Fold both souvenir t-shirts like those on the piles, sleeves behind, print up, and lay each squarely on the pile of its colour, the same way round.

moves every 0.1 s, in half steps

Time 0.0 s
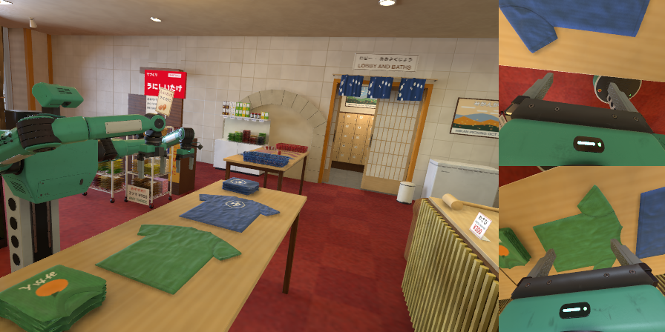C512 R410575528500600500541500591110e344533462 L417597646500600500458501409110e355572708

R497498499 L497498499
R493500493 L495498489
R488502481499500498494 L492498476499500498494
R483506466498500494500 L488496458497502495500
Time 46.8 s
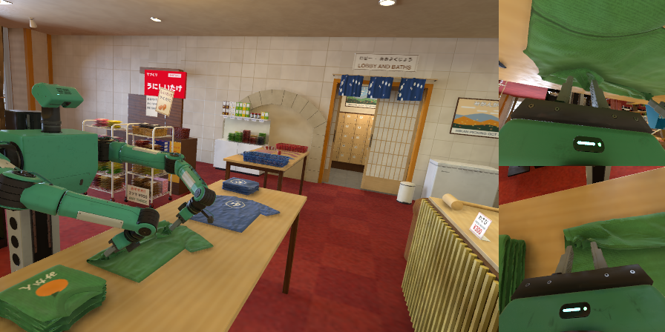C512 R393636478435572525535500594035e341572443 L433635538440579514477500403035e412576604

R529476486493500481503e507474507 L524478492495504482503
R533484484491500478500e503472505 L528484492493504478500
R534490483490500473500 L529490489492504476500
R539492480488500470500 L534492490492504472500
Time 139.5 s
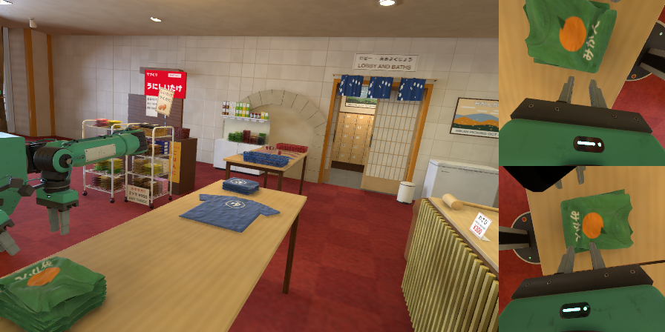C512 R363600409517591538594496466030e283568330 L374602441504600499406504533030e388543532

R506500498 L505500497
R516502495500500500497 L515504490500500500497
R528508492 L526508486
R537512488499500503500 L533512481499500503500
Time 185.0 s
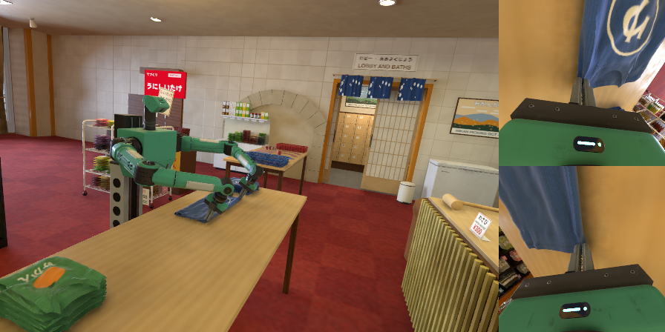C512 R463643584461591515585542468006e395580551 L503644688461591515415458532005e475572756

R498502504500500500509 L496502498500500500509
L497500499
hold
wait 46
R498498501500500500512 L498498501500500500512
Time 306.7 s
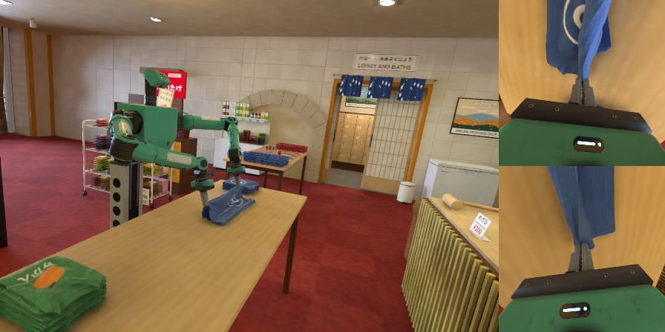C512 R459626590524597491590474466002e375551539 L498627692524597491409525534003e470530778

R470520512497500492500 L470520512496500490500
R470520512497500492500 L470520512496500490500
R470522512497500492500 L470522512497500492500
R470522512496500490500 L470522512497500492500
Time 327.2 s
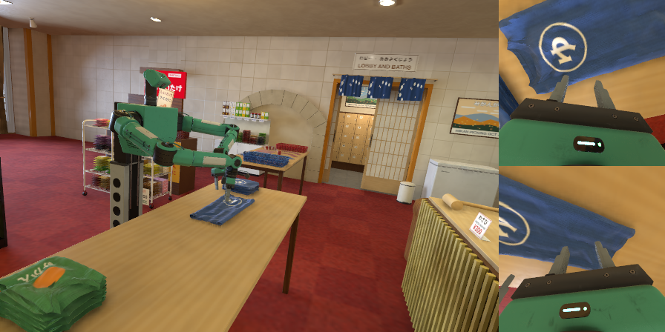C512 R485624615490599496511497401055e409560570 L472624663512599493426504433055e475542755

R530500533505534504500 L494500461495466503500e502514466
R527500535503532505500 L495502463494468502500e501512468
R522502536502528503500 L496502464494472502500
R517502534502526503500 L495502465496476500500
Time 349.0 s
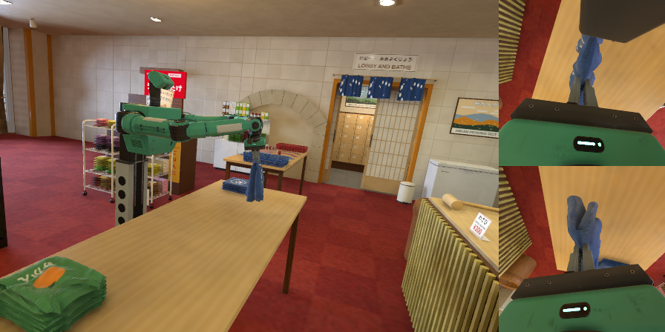C512 R520570624519597516402518508005e420533594 L523571649516597481402518507007e477523743

B489546487
B488551486
B487556485
B486559484
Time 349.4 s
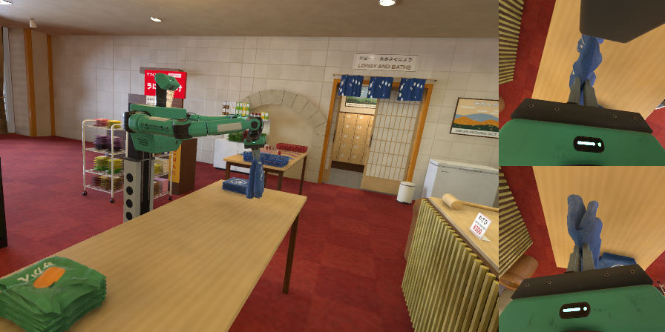C512 R520570640520597515402518512005e419533613 L524571664515597480402518511007e482523759

B486563482
B485566482
B485568482
B484570481
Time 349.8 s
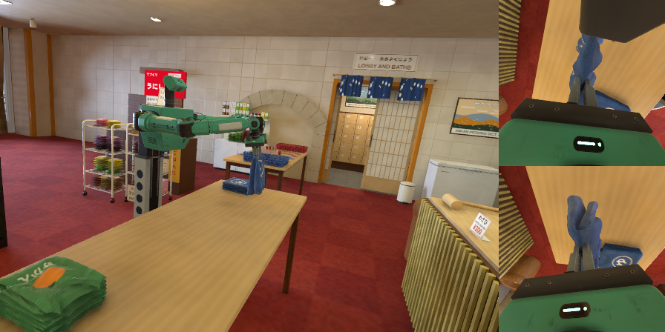C512 R522570659520597514403518518005e419533638 L527571683514597479403518517007e490523780

B484571480
B484571480
B484571480
B484570481
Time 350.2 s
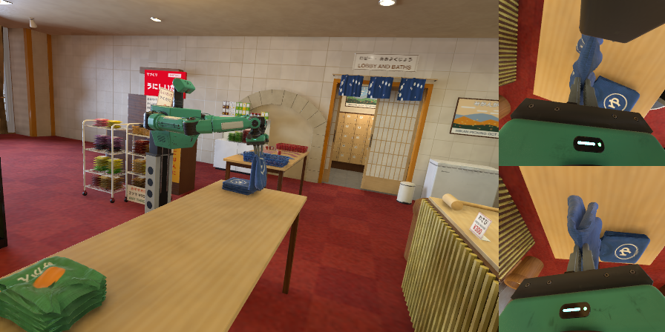C512 R524570679521597513404518523005e420533664 L531571703513597478404518522007e500523802

B484568481
B485566482
B485564483
B486560484
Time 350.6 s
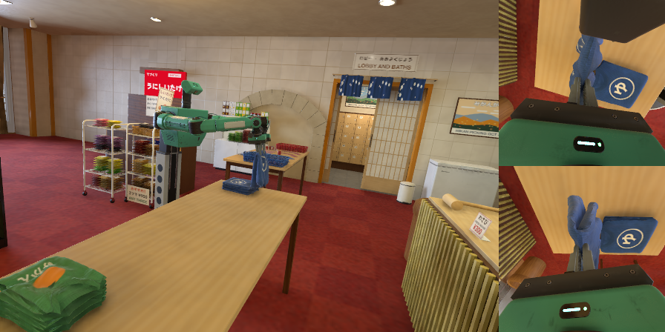C512 R528570698522597511406518529005e423533689 L535571721512597478405518528007e510523822

B487556484
B488552486
B489546487
B490541489
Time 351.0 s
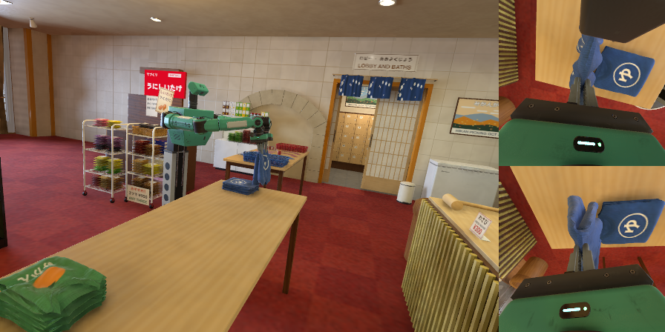C512 R531570712522597510407518532005e426533708 L539571735511597477407518531007e518523837

B492535490
B493529492
B495523494
B496517495
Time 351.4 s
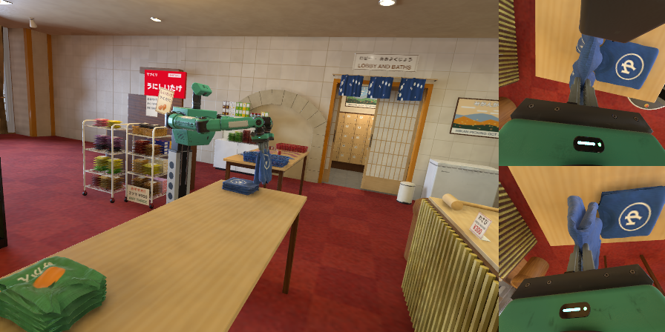C512 R533570720522597510408518534005e428533719 L542571743510597477407518534007e524523846

B498510497
hold
hold
hold
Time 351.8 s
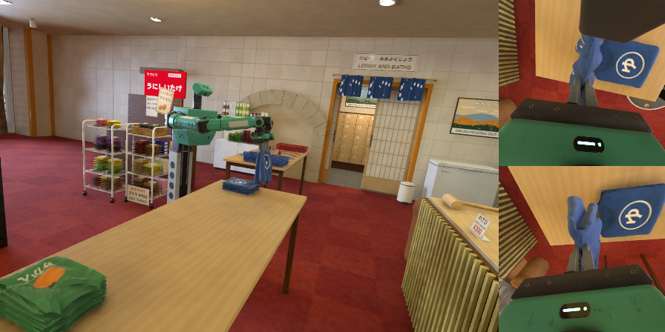C512 R533570720522597510408518535005e429533721 L542571743510597477408518534007e525523848

hold
hold
hold
hold
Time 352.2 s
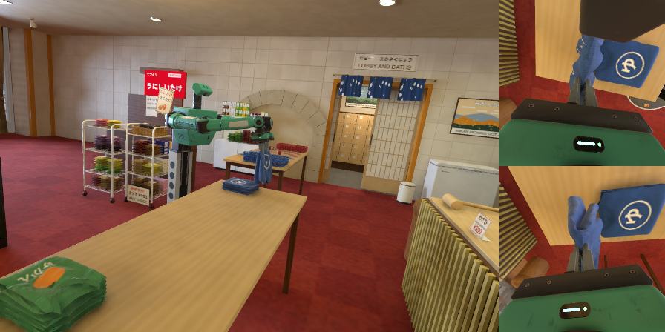C512 R533570721522597510408518535005e428533721 L542571743510597477408518534007e525523848

hold
hold
hold
hold
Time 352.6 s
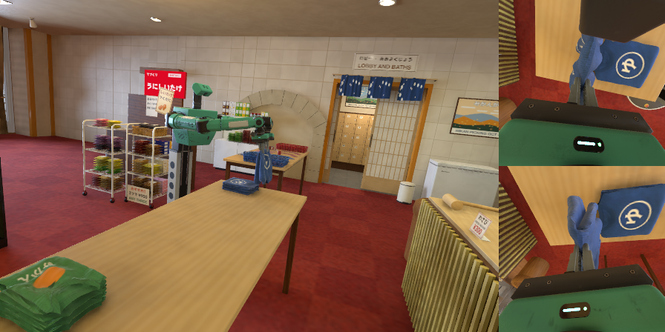C512 R533570721522597510408518535005e428533721 L542571743510597477408518534007e525523848

hold
hold
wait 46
R497502502 L497502502
R497508502 L498508504
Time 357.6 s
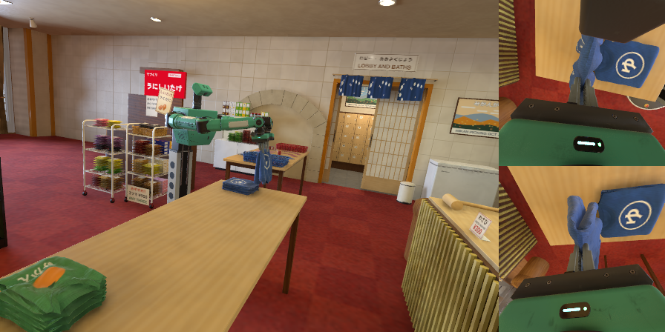C512 R533570721522597510408518535005e428533721 L542571743510597477408518534007e525523848

R497514502 L498516504
R496518505 L497520502
R493524504 L495524503
R492526505 L492526505
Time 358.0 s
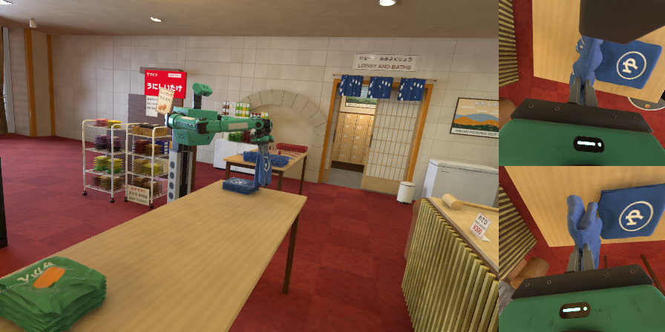C512 R533575721522597510408518535005e428535720 L542576744510597477408518534007e526526848

R487528506499498498500 L485526507499498498500
R481528507 L482526509498498497500
R476524510500498496500 L478524509498498497500
R474522512500500496500 L473524510498500497500
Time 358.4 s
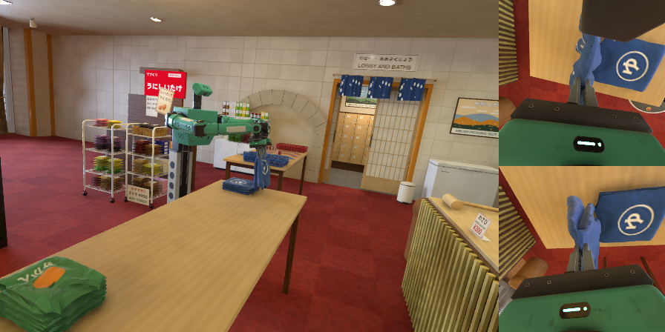C512 R529581722524597509408520533005e423540717 L539582745512596476407520532007e527529851

R473522510500500496500 L473522510498500494500
R474522512498500494500 L474522512e502502506
R474522512 L474520512498500497500e502504503
R473518510500500496500 L472518513497500495500
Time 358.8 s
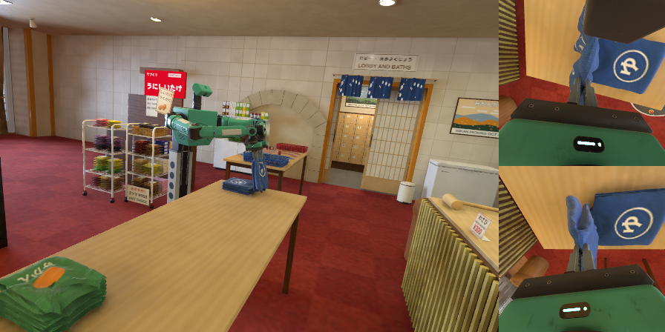C512 R524586724527596508408523533005e417544712 L533587747515596475408523532007e528530853

R471516511498500494500 L471516511498500494500
R471520514497500495500 L471518514498500494500
R471518511497500495500 L470518512498500494500
R472516513498500494500 L472518513497500495500
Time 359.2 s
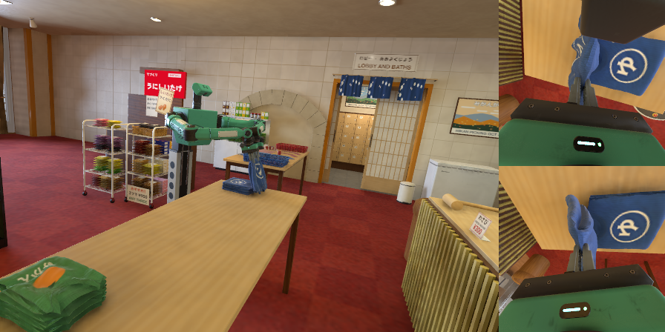C512 R519590726531595506409528532005e410547707 L527591749520594474409528531007e529531855

R471518514498500494500 L472518513497500495500
R471518511498500494500 L472518513498500494500
R472516513498500494500 L471516511498500494500
R471518511498500494500 L473516510498500494500
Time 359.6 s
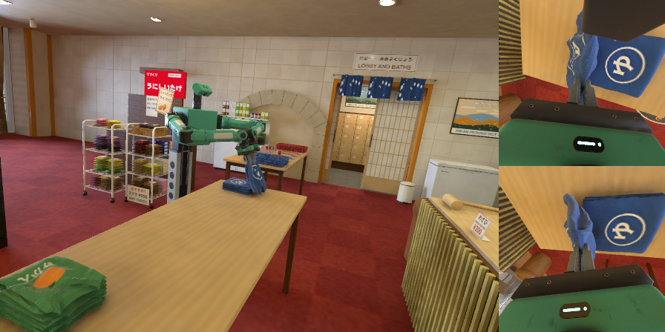C512 R513595729536593505411532532005e403551704 L522596751524593472410532530007e529533856

R474518512497500492500 L474518512497500492500
R474518512497500492500 L474520512496500493500
R472520513497500495500 L474520512496500493500e501504497
R474518512497500495500 L475518513498500494500
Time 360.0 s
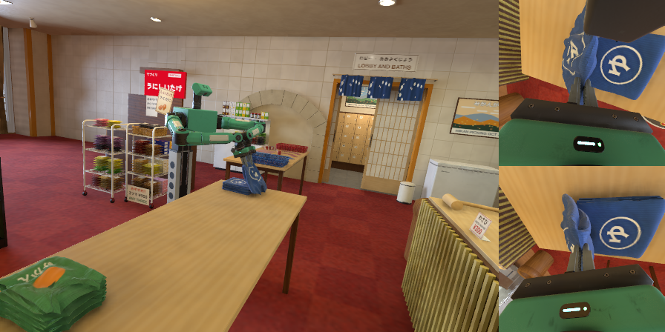C512 R507599731540592504412537531005e397554701 L516600753529591470412537529007e529534856

R474518512497500492500 L474516512498500494500
R476518510497500492500 L474518512497500492500
R478516509498498494500 L478516509
R482510509498498494500 L482512509498500497500
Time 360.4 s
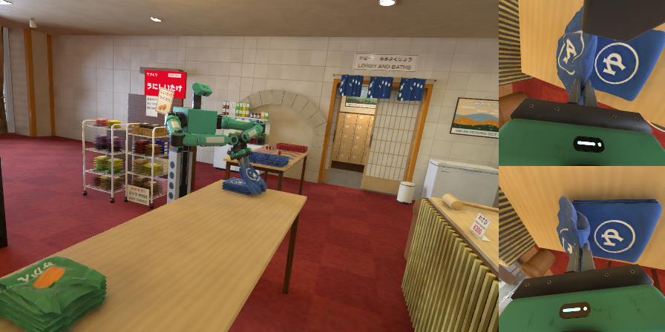C512 R502603733545589502414542529005e391557700 L511604755533589469414542529007e529535855

R487508506 L488508507498500497500
R492504505 L492504505498500497500
R496502505499500498500 L495502503
hold
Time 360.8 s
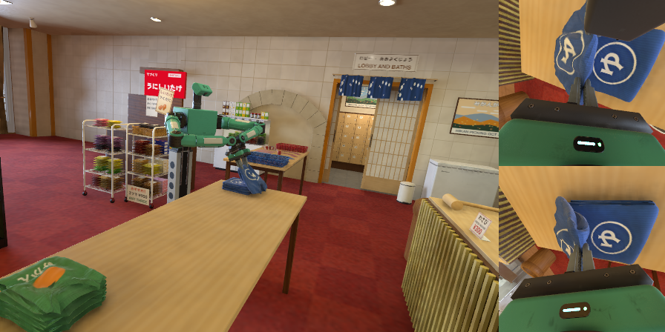C512 R500605734546589502415544529005e388558699 L510606756535588468415544528007e529536855

hold
hold
hold
hold
R499496503
R501496502
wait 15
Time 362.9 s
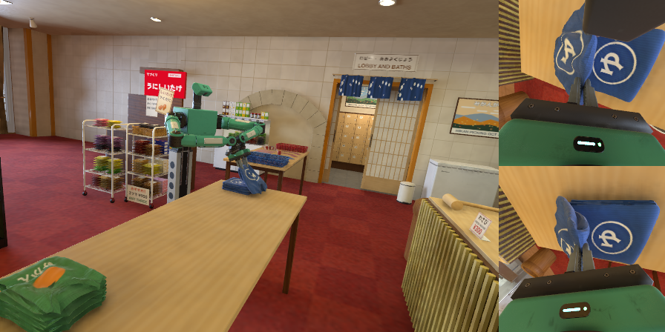C512 R501605734546589502415544529005e389558699 L510606756535588468415544528007e529536855

R495500503499502498500 L495500503499500498500
R490504506 L489504505498500497500
R484510508498500497500 L484510508500500496500
R479514508498500494500 L480514510498500494500
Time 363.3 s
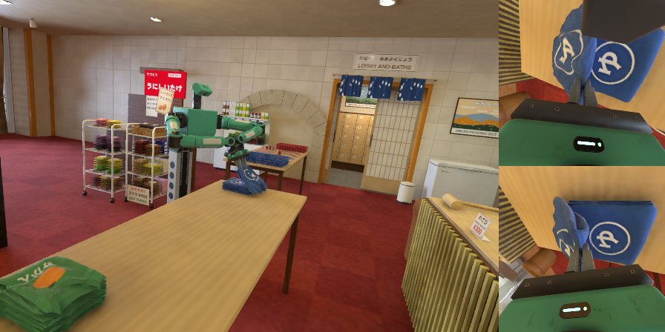C512 R499607734548588500416546529005e387559699 L507608757537587467416546528007e528537855

R478518509497500492500 L478516509497500492500
R476518510497500492500 L476518510496500493500
R475518513497500492500 L474518512497500495500
R474518512497500492500 L475518513498498494500
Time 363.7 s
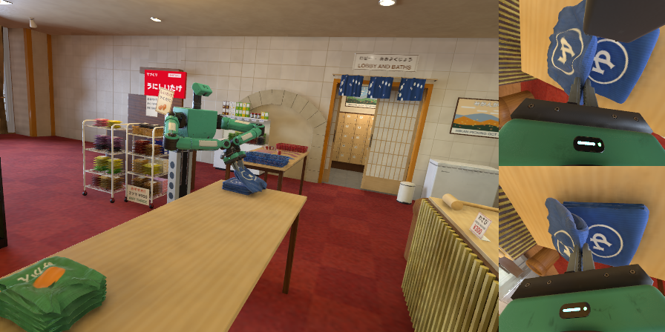C512 R494611736553585499419551528005e381563698 L502612759541584466418551527007e528540853

R474518512496498493500 L476518510497500492500
R474518512496500493500 L476518510497500492500
R477518512497500492500e477510498 L477518512497500492500e493510485
R477518512497500492500 L474518512496500493500
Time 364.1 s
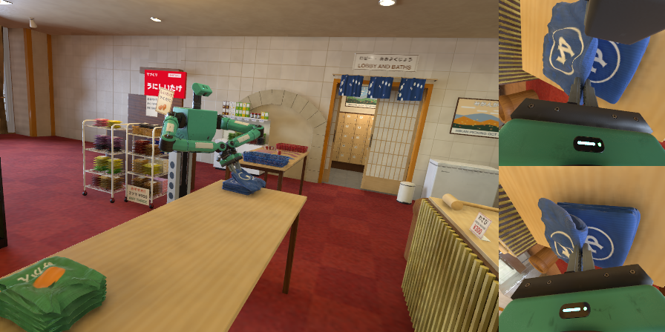C512 R488615738557582497421556526005e375566698 L497616761546581464421556526007e526543850

R476516510497500492500 L474518512495500492500
R474518512497500492500 L474518512497500492500
R474520512497500492500 L476518510497500492500
R477520512497498492500 L477518512497500492500
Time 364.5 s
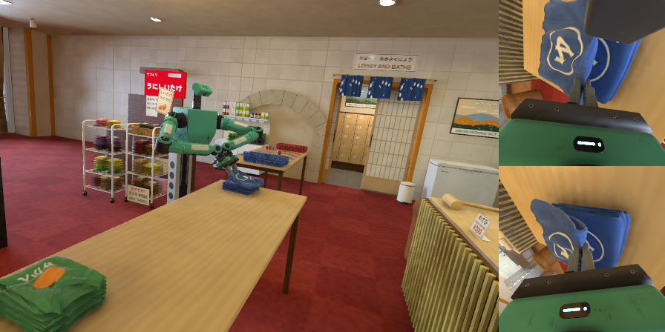C512 R483620740562578496425561525005e369569698 L492621763550578462424561524007e524547847

R477520512496498493500 L477520512497500492500
R476520510497500495500 L477520512497498495500
R479518511498500494500 L479518511497498495500
R480516510498500494500 L479518508498500494500
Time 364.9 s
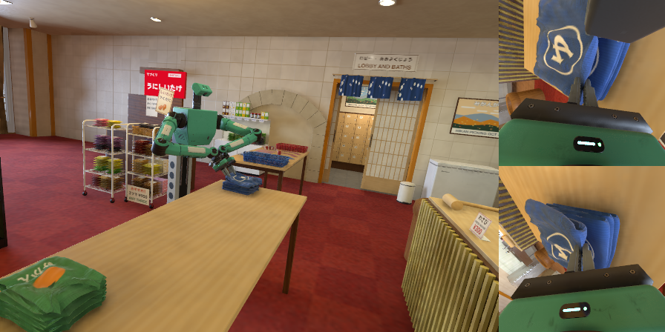C512 R479624742565576495427564524005e363573699 L487625765554575461427565522007e522551844

R484512508 L484514508
R490508506498500497500e494502502 L490508506499500498500
hold
L498500504
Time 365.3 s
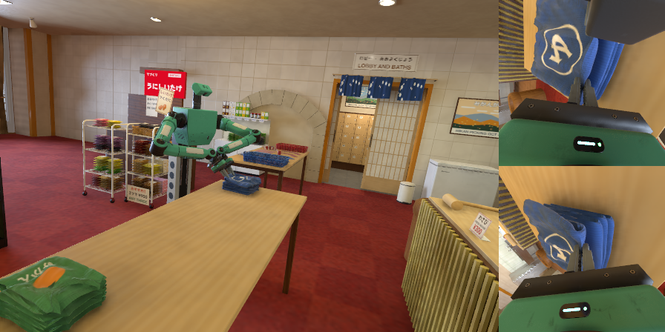C512 R477626743567574494428566523005e361574699 L486627766555574461428566522007e521554842

R499498503
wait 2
R496498505 L498498504
R494498506 L494498506
R493498507 L493500507
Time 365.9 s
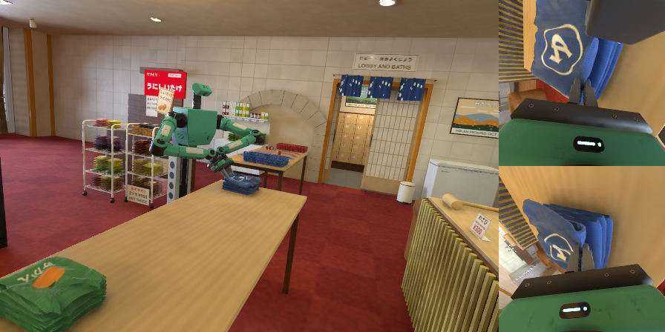C512 R476626743567574494428566523005e361574699 L485627766555574461428566522007e521554842

R493498507 L493500507
R493500507 L493500507
R494500506500500500510 L493498507500500500507
R496498505500500500509 Le500492496
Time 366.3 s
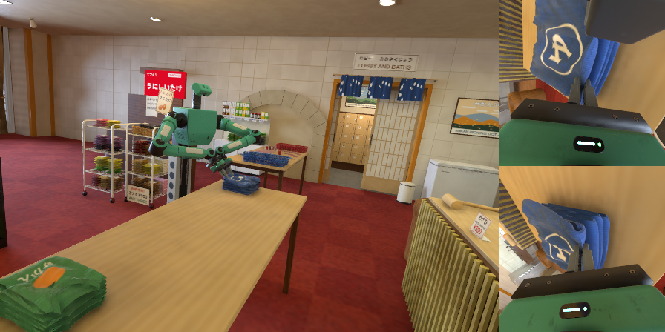C512 R475626744567574494428566523008e360575700 L483627767555574461428566522013e520555842

hold
hold
hold
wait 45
R499498503500500500512 L499498503500500500512
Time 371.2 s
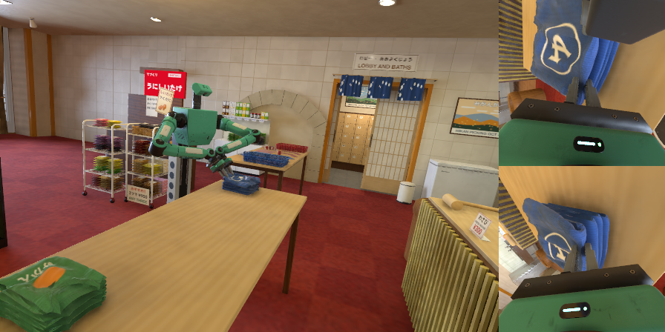C512 R475626744567574494428566523014e360575700 L483627767555574461428566522014e520553841

hold
hold
hold
R499498503500500500506 L499498503499500498506
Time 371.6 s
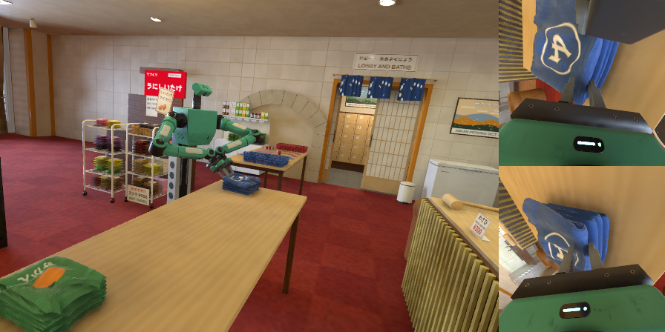C512 R475626744567574494428566523026e360575700 L483627767555574461428565522026e520553841

hold
L499500503
hold
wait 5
L500498504
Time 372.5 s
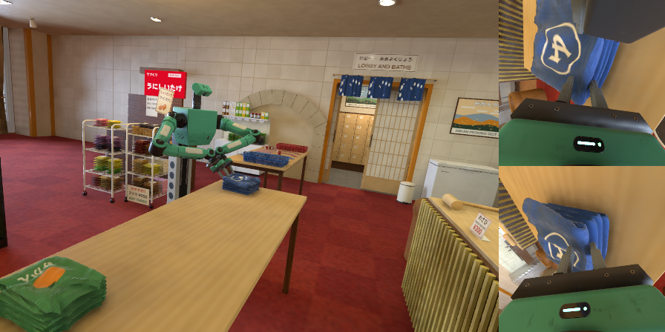C512 R475626744567574494428566523032e360575700 L483627767556573461428566522032e520554841

hold
hold
hold
R497498502 L497498502
R493496504 L493496504
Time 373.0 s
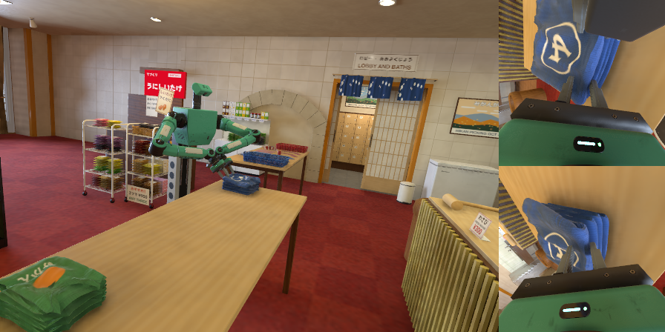C512 R474626744567574494428566523032e359575700 L483627767556573461428566522032e520554841

R490494506 L490494506
R488492507 L488492507
R485490507 L484490508
R484486508 L482486509
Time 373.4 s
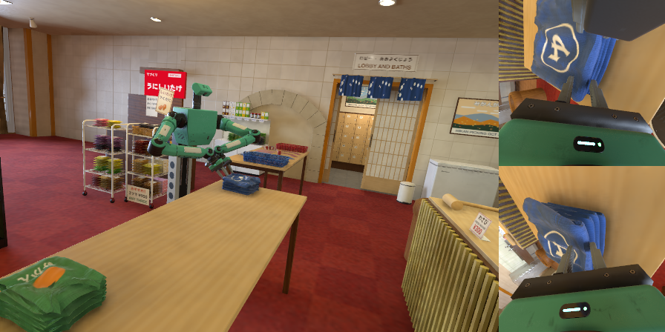C512 R471625745567574494428566523032e357574699 L480626768555573461428566522032e520554841

R482484509 L482484509
R483482511 L484480508
R486480509 L486480509
R488476507e498484494 L490478506
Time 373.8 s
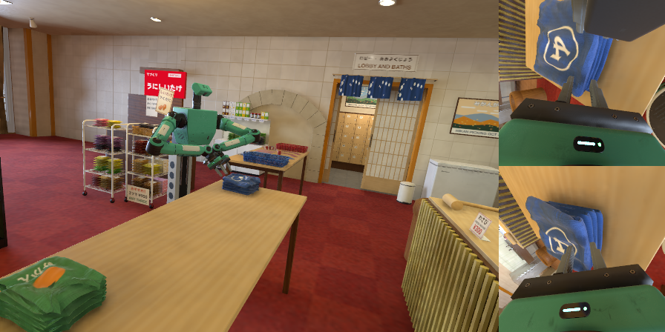C512 R468621747567574494428566523032e355573699 L477622770556573461428566522032e519553840

R492474505499500503500 L492474505499500503500
R492470505500500504500 L492470505502500506500
R493468504502500506500 L494468506503500508500
R494464506503500508500 L493464504503500508500
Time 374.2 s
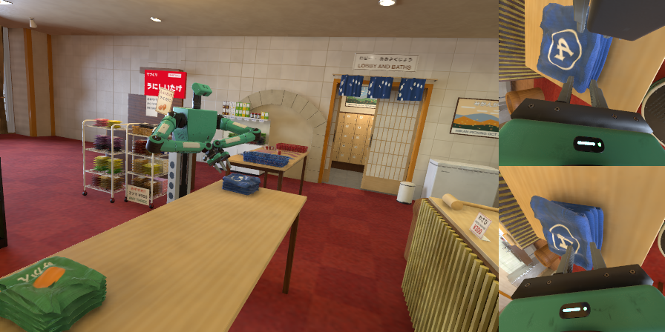C512 R466614747564577495426563524032e356569697 L475616770552576462425563523032e520550840

R496462505504500510500 L494464506503500508500e510474508
R498462504504500510500 L498462504504500510500
R501462502505500511500e522470491 L501462502505502511500
R506460501506502513500e527468490 L504462500505502511500
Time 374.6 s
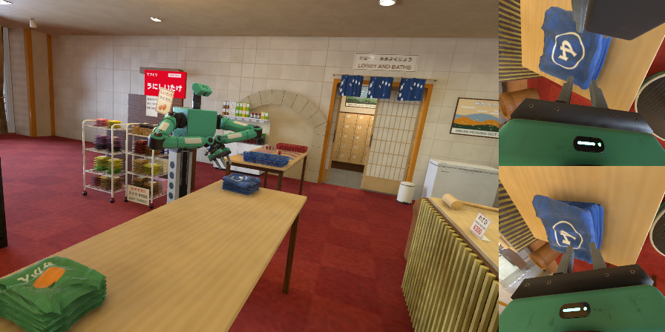C512 R466606747558582497422556526032e359564695 L475608770546581464421556525032e522545843

R515458498504502514500 L515458498506500513500
R522458493505500516500 L522458493507500515500
R530456491506500517500 L530456491506500517500
R535456488506500517500 L536458489507500519500
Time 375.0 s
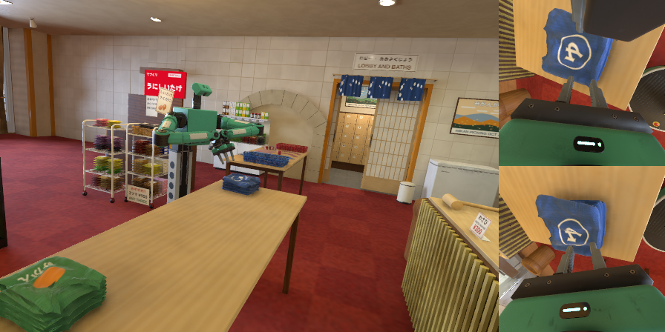C512 R471598745547588501416545529032e367558694 L480599768536588468415545528032e526540848

R539458487507500519500 L537460488507500519500
R539462487507502519500 L537462488506502517500
R536466486506502517500 L536464486506502517500
R536470486506502517500 L536470486506500517500
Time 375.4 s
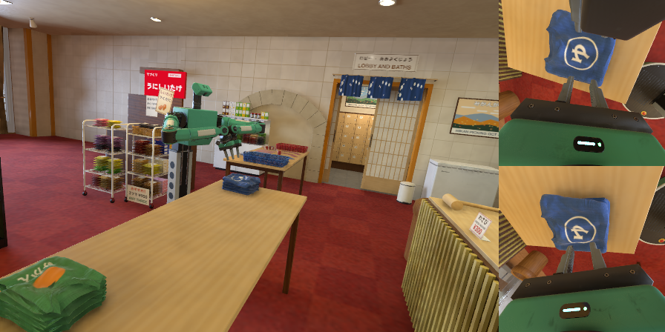C512 R480590742535594506410531531032e379552695 L489591765523593472410531531032e528536855

R535474488505500516500e550476508 L535476488506500517500
R536476489507500515500 L535478488505500516500
R536480489507500515500 L536478486505500516500
R536482486505502516500 L536482486507502515500e502492503
